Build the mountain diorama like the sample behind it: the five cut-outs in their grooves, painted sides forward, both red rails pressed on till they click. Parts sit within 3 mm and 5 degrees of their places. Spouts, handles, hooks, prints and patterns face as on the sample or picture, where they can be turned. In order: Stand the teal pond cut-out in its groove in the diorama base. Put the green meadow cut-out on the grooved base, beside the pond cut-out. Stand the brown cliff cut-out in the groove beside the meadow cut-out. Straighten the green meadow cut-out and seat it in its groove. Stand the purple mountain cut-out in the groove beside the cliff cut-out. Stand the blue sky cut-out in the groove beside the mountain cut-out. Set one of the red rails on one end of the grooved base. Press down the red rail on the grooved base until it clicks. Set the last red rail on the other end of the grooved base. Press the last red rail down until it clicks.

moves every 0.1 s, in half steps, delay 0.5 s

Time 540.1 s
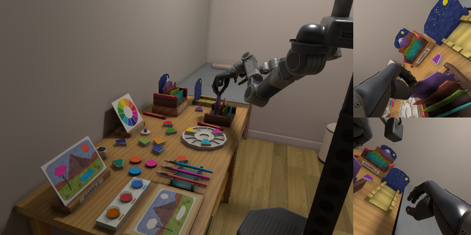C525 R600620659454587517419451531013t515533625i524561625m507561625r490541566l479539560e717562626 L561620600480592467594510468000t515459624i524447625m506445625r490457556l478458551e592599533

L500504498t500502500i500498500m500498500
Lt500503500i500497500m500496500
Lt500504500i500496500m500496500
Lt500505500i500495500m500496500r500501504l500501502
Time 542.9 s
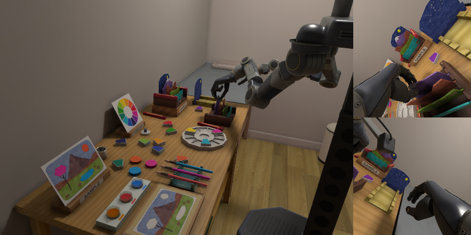C525 R600620658454587517419451530013t515533625i524561625m507561625r490541566l479539560e714596607 L561626600480592467594510468012t515467625i523440626m506439625r490460566l478461560e593600532

R476494500498500496500 L499472494500502500500
R456488501497500492500 L496454478500504500500
R435484503495500487500i500501500 L493442455500506500500
R417480504494500483500 L487458428500510500500
R407478504494500481500 L484486406500514500500
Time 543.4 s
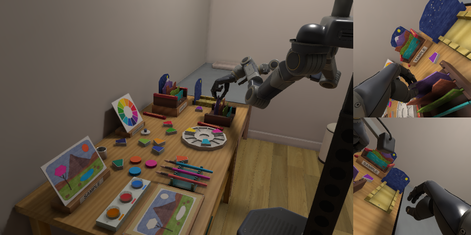C525 R600620659454587518419451531014t515532625i524561625m507562625r490541566l479539560e714596608 L561626600480592467594509468012t515467625i523440626m506439625r490460566l478461560e593600532

R403476504494500481500e398450576 L481504393500516500500
R403474504494500481500 L481508391500516500500
R403474504494500481500 L483510392498516500500
R403476504494500481500 L483510394498516500500
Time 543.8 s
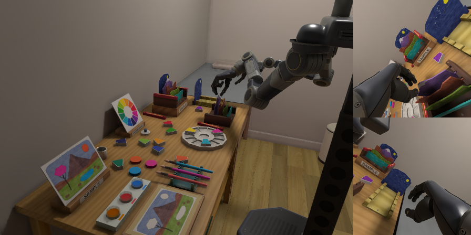C525 R589617660460591514415458532024t515527625i524566625m507566625r490541566l479539560e701593620 L560616594478592468593510464012t515467625i523440626m506439625r490460566l478461560e590603527

R403478504494500481500 L484510400500514500500
R403478504494500481500e371434507 L486508406500512500500
R409484505496500483500 L487506426500510502500
R421492504495500485500 L491504453500508502500
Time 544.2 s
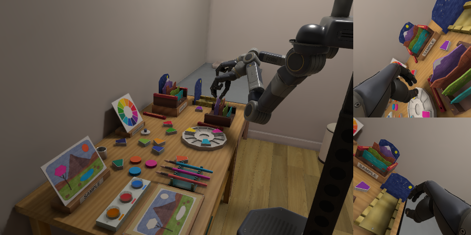C525 R568613661474596509410473534024t515527625i524566625m507566625r490541566l479539560e678581634 L556617571475593472588510454012t515467625i523440626m506439625r490460566l478461560e591616506

R450508501 L496502476
R480520500500500496500
R500520502 L502500498
R502508500
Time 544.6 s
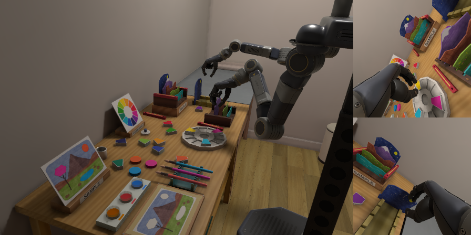C525 R548609663489599503407488535024t515527625i524566625m507566625r490541566l479539560e651568636 L552619551472593474583509445012t515467625i523440626m506439625r490460566l478461560e601622488

hold
R502500496
hold
hold
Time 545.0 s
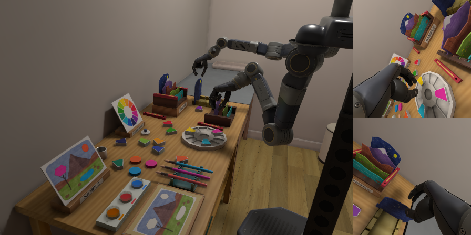C525 R538611663495600501406495535024t515527625i524566625m507566625r490541566l479539560e641566632 L551619546471592475581510442012t515467625i523440626m506439625r490460566l478461560e604622486

hold
hold
hold
L502500498
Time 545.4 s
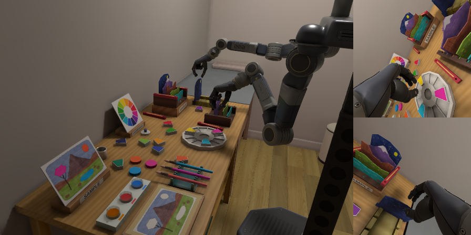C525 R538612663495600502406495535024t515527625i524566625m507566625r490541566l479539560e641566632 L551619546471592475581510442012t515467625i523440626m506439625r490460566l478461560e604622486

R500496496
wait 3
R502510498500502500500
R502522500t500505500i500496500m500496500
R500530500t500505499i500498500m500499500l500500499
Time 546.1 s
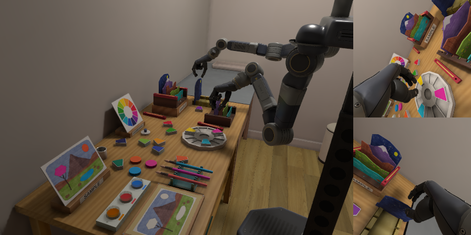C525 R538612663495600502406495535024t515527625i524566625m507566625r490541566l479539560e641566632 L551619546471592475581510442012t515467625i523440626m506439625r490460566l478461560e604622486

R500532500t501510498i500496499m500496499r500500498l500500498
R500530498t500502500i500499500m500499500r500499500l500500499
R502522496t500506498i500497499m500497499r500500499
R502510496t499498501i500499501m500499501r500500501l500500501
Rt500502500i500499500m500498500
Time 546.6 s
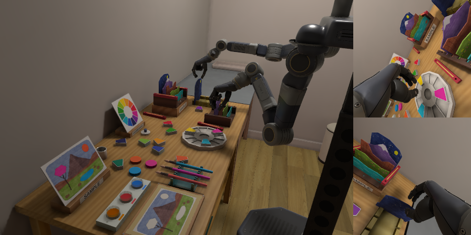C525 R538615663495600502407495536020t515529625i524565625m507564625r490541566l479539560e640568631 L551619546471592475581510442012t515467625i523440626m506439625r490460566l478461560e604622486

Rt500496501m500500501
Rt500503499i500498499m500498499
Rt500502500i500497500m500497500
Ri500496500m500495500
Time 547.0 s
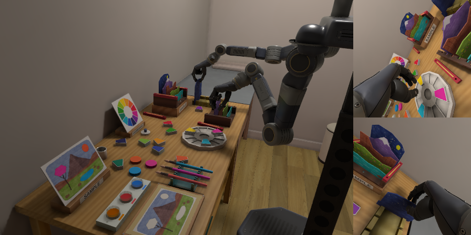C525 R538621664495600502407495536011t515535623i524562625m507562625r490540565l479539559e640571630 L551619546471592475581510442012t515467625i523440626m506439625r490460566l478461560e604622486

Rt500502501
Rt500502500i500496500m500495500
Rt500503500i500496500m500495500
Rt500504500i500496500m500495500
Rt500500501i500496500m500499500
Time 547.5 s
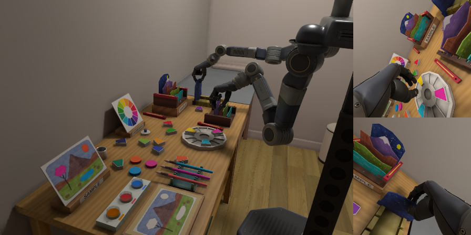C525 R538621664495600502407495536008t515536624i524560625m507559625r490540566l479539559e640571630 L551619546471592475581510442012t515467625i523440626m506439625r490460566l478461560e604622486

Rt500501499i500499500m500498499
Rt501507497i499498499m499496498r500500499l500500499
Rt501514495i499496498m499493497r500500497l501500497
Rt502516494i498494497m499492496
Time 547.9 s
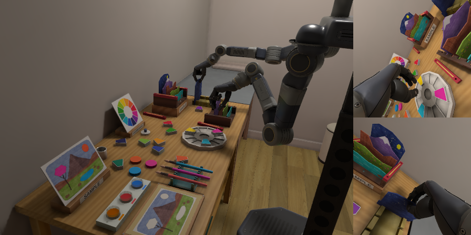C525 R538621664495600502407495536002t515538624i524555625m507554626r490540566l479539559e640571630 L551619546471592475581510442012t515467625i523440626m506439625r490460566l478461560e604622486

Rr500500497
Rr500500497l501500498
Rt501514495l500500498
Rm499492496r500500497l500500498
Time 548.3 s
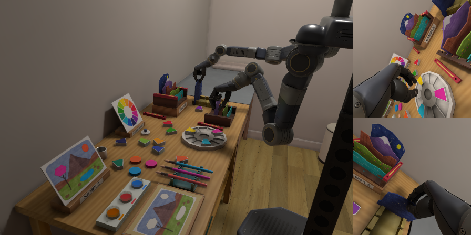C525 R538621664495600502407495536000t515539624i523553625m506553625r490540565l479539558e640571630 L551619546471592475581510442012t515467625i523440626m506439625r490460566l478461560e604622486

Rr500500497l500500498
hold
R500486496r500501497l500501498
R503468494
R505444486e505468515
R509428475e510464517
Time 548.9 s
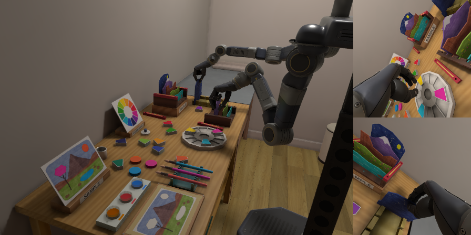C525 R538621664495600502407495535000t515540624i523553625m506553625r490540560l479539554e640571630 L551619546471592475581510442012t515467625i523440626m506439625r490460566l478461560e604622486

R515426451502500498500r499501499l500501499
R520438428
R523458412502500500500
R526478402504500500500
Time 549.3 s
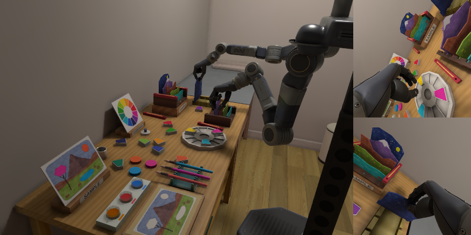C525 R538615662495600502407495535000t515540624i523553625m506553625r491541557l479540552e641568632 L551619547471592475581510442012t515467625i523440626m506439625r490460566l478461560e604622486

R529492398504500498500r500501499e516500506
R527494398e508498503
R527494398502500498500
R527494398504500498500
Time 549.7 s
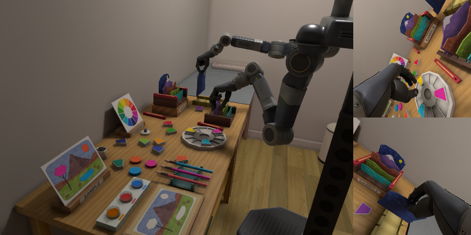C525 R542602649495600503407494535000t515540624i523553625m506553625r490542556l478541551e647564636 L551619546471592475581510442012t515467625i523440626m506439625r490460566l478461560e604622486

R527494398e486498497
R526496400502498500500e481496494
R526502408504500498500
R522508420
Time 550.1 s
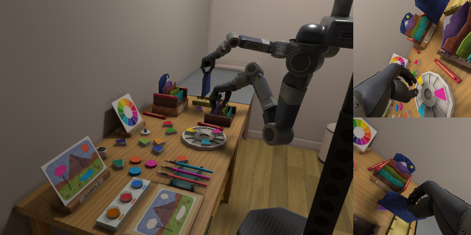C525 R548601627495600506407494535000t515540624i523553625m506553625r490542556l478541551e650564636 L551619546471592475581510442012t515467625i523440626m506439625r490460566l478461560e604622485

R513518449
R506524477500498500500 L500500500
R503518494
hold
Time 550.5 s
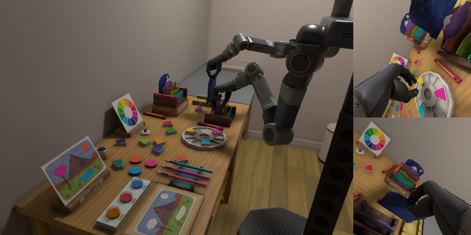C525 R553600606496599509407493535000t515540624i523553625m506553625r490543556l478541551e646564635 L551619546471592475581510442012t515467625i523440626m506439625r490460566l478461560e604622486

R502500498
R502500498
hold
hold
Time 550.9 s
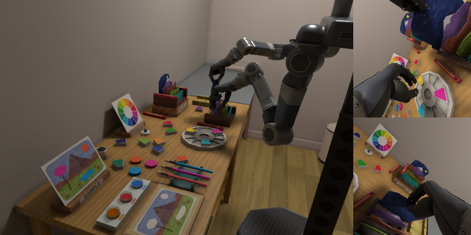C525 R555604599496599510407493535000t515540624i523553625m506553625r490543556l478541551e644567634 L551619547471592475581510442012t515467625i523440626m506439625r490460566l478461560e604622486

hold
hold
R500506498502496500500
R500514500504490500500t500514495r500501500l500501500
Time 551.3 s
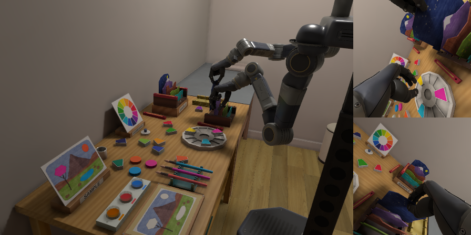C525 R555605600496599510406493535000t515540624i523553625m506553625r490543556l478541551e644567634 L551619547471592475581510442012t515467625i523440626m506439625r490460566l478461560e604622486

R500516500
R500516500e502502500
R502516498
R502514498
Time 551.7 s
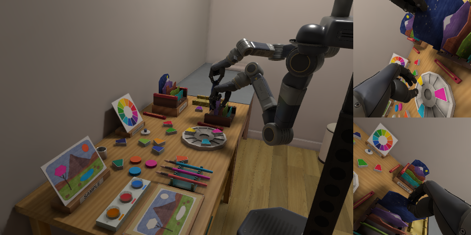C525 R555605600496599510406493533000t515540624i523553625m506553625r490543556l478541551e644567634 L551619547471592475581510442012t515467625i523440626m506439625r490460566l478461560e604622486

R500510496
R500506496498500500500
R504506500494500501500
R505508509492500503500
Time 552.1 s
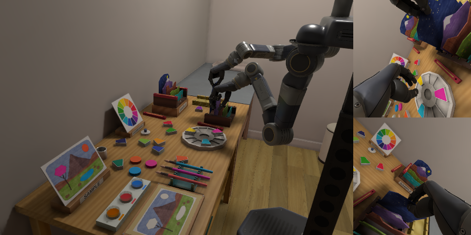C525 R555609600495599511405492530000t515540624i523553625m506553625r490543556l478542551e645568634 L551619547471592475581510442012t515467625i523440626m506439625r490460566l478461560e604622486

R507510511492500503500
R507512511494500503500
R504508504496500504500
hold
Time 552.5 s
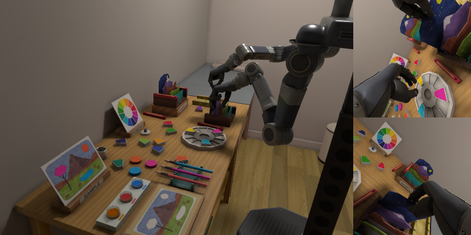C525 R555611600495599509405493531000t515540624i523553625m506553625r490543556l478542551e647570634 L551619547471592475581510442012t515467625i523440626m506439625r490460566l478461560e604622486

R500498498500500500500
hold
R502502498
R502520498
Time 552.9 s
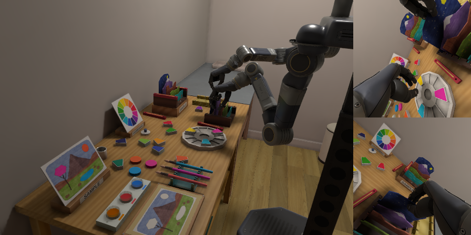C525 R556614602493600504405492531000t515540624i523553625m506553625r490543556l478542551e651573634 L551619547471592475581510442012t515467625i523440626m506439625r490460566l478461560e604622486

R502536500500498500500t500510497i500496499m500494497
R502530500t500503499i500499500m500498499
R502516498500500500500t500499500i500501500m500501500
Rt500498500i499502500m500502500e498496502
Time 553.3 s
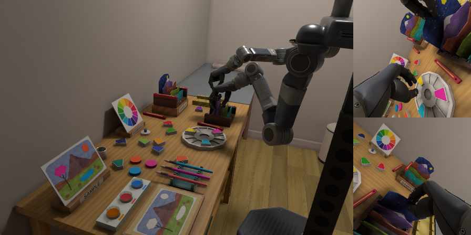C525 R556614602493600504405492531000t515540624i523553625m506553625r490543556l478542551e651573634 L551619547471592475581510442012t515467625i523440626m506439625r490460566l478461560e604622486

Rt500497500i500503500m500503500
Rt500496500i500505500m500504500
Rt500496500m500506500r500498503l501498503
Rr500499503l500499503
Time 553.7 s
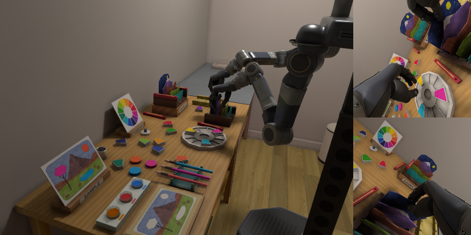C525 R556620602493600503405492530000t515539624i523554625m506553626r490543556l478542551e652577633 L551619547471592475581510442012t515467625i523440626m506439625r490460566l478461560e604622486

Ri501502500r500498507l500499504
R500494498500502500500r500499504l500499502
R500484498500506500500l501498504
R500468498500510500500r500500502
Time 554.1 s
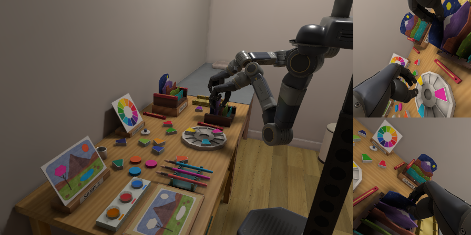C525 R556620602493600503405492530008t515535624i523559625m506558625r490543556l478542552e652576634 L551619547471592475581510442012t515467625i523440626m506439625r490460566l478461560e603623486

R502450498500516500500r500500502l501499504
R502446498500518500500r500500502l500500502
R500458498500514500500r500500502
R500474498500508500500
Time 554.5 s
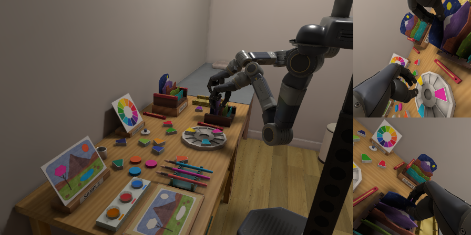C525 R556619602493600503406492532012t515533624i524561625m506561625r490541562l478540556e652576633 L551619547471592475581510442012t515467625i523440626m506439625r490460566l478461560e603623486

R502488498500504500500
hold
hold
hold
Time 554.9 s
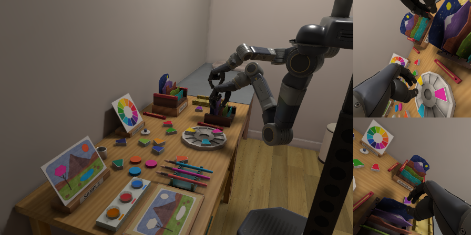C525 R556609602493600504410492543012t515533624i524561625m506561625r490541565l478539559e647572633 L551619547471592475581510442012t515467625i523440626m506439625r490460566l478461560e603623486

hold
R500500498r500499501
R500500500e500492502
hold
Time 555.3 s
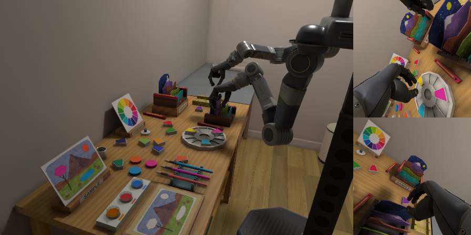C525 R556608602493600504411492544012t515533624i524561625m506561625r490541565l478539559e647572633 L551619547471592475581510442012t515467625i523440626m506439625r490460566l478461560e603623486

hold
hold
hold
B502503505
B505508515
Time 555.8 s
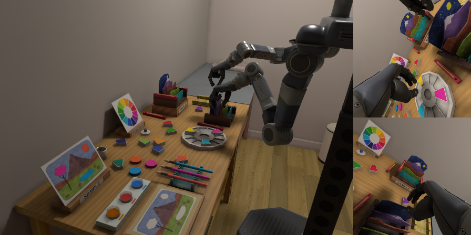C525 R556608602493600504411492544012t515533624i524561625m506561625r490540566l478539559e647571634 L551619547471592475581510442012t515467625i523440626m506439625r490460566l478461560e604622486

B508515527
R495500493502500498500 B511521538
B514527548
L499500494 B517532557
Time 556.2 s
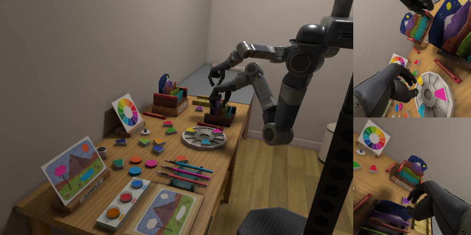C525 R556608602493600504411492544012t515533624i524561625m506561625r490540566l478539559e646571633 L551619546471592475581510443012t515467625i523440626m506439625r490460566l478461560e603622485

B519536564
B520539570
B521541575
B521543578
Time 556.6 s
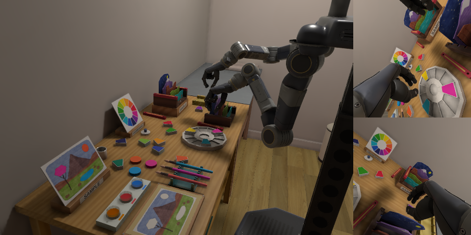C525 R541608589493600504407492536012t515533624i524561625m506561625r490540566l478539559e624570627 L541619533473592472586510450012t515467625i523440626m506439625r490460566l478461560e598622475

B522544578
B521543577
B521541574
B519539570
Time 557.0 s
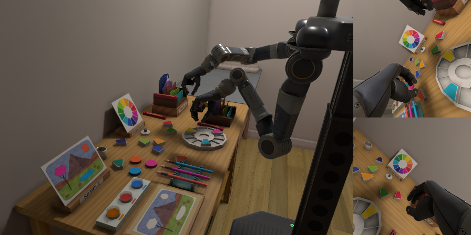C525 R512608555493600502402492517012t515533624i524561625m506561625r490540566l478539559e585570608 L523619500480592467594510468012t515467625i523440626m506439625r490460566l478461560e591622454

B518536564
B516531556
B514525547
B511520537
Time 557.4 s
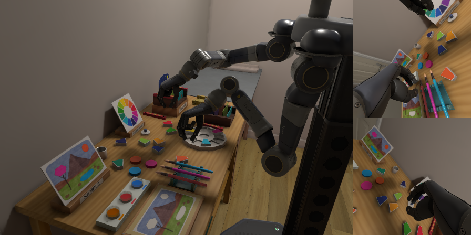C525 R488608508493600501401493493012t515533624i524561625m506561625r490540566l478539559e547570577 L512620458488592464599510491012t515467625i523440626m506439625r490460566l478461560e589622429

B508514526
B504508514
hold
hold
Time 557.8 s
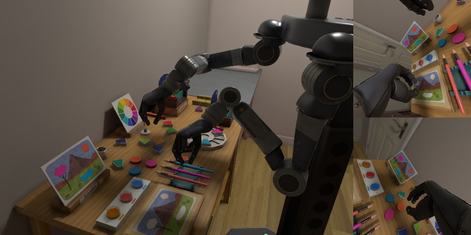C525 R477608468492600500404493475012t515533624i524561625m506561625r490540566l478539559e523570549 L510620423495592462599510510012t515467625i523440626m506439625r490460566l478461560e591622410

hold
hold
hold
hold
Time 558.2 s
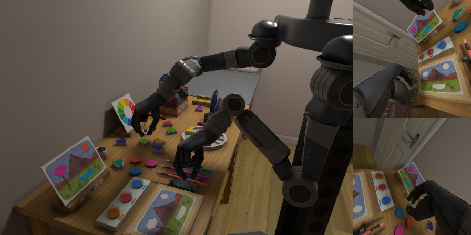C525 R475608453492600499405493468012t515533624i524561625m506561625r490540566l478539559e518570540 L511620410497592462598510517012t515467625i523440626m506439625r490460566l478461560e592622405

hold
hold
hold
hold
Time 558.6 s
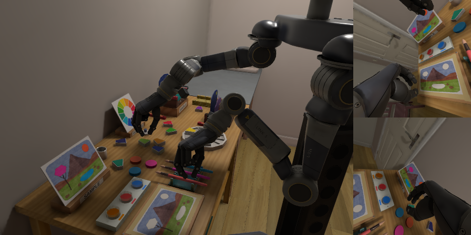C525 R476608454492600499405492469012t515533624i524561625m506561625r490540566l478539559e518570540 L511619411497592461598510516012t515467625i523440626m506439625r490460566l478461560e592622405

R503502510500506500500t500492500i500508500m500508500
R504504522500512500500t500489500i500510500m500510500
R506506541500520500500
R506510559500528500500t500495500
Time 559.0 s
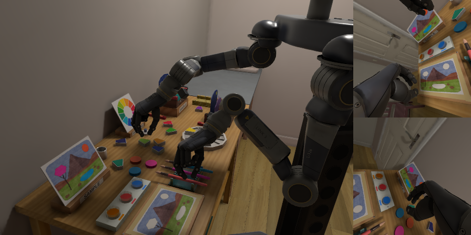C525 R476608454492600499405492468012t515533624i524561625m506561625r490540566l478539559e518570540 L511619411497592462598510516012t515467625i523440626m506439625r490460566l478461560e592622405

R509514569500534500500e521512530
R509516573500538500500e521512530
R508516575500538500500e523514529
R508514575502538500500e525516527
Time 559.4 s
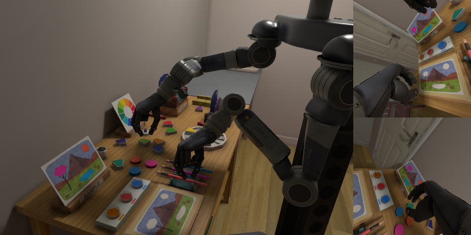C525 R476609457492600499404492474027t515526624i524568625m506568625r490540566l478539559e519572542 L511619411497592462598510516012t515467625i523440626m506439625r490460566l478461560e592622405

R506514575502538500500e526514525
R509514573500538500500e526514525
R509514573500538500500e526514525
R507516573502538500500e526514523
